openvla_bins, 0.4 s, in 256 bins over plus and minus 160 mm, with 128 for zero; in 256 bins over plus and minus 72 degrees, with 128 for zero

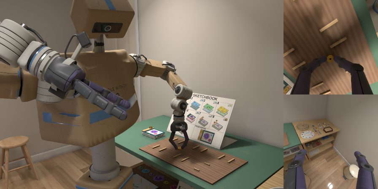R -37 25 461, 86 50 4, 1 7 -100, 126, tips 0 -74 146, 0 74 147. L 203 284 1335, 4 98 20, -98 7 -17, 17, tips 0 16 146, 0 -18 146. Base. Camera 597, -3 -98 -20

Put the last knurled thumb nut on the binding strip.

128 128 128 128 128 128 255 128 128 128 128 128 128 95 117 185 127 107 124 4 128 128 128 128 128 128 128 128 128
